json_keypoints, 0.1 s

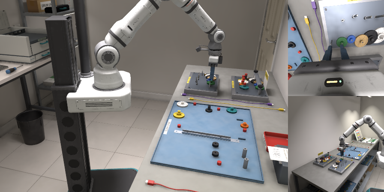R 623 107 107, 0 0 -100, 33 94 0, 27. Base. Camera 174 -1234 615, 5 91 -42, 100 -5 0
{"arm": {"points": [623.6, 106.5, 226.8, 615.5, 84.5, 106.8, 631.0, 128.7, 106.8]}, "base": [0.0, 0.0, 0.000]}

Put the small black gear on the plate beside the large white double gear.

{"arm": {"points": [609.7, 63.4, 231.6, 601.3, 41.3, 111.6, 616.8, 85.4, 111.5]}}
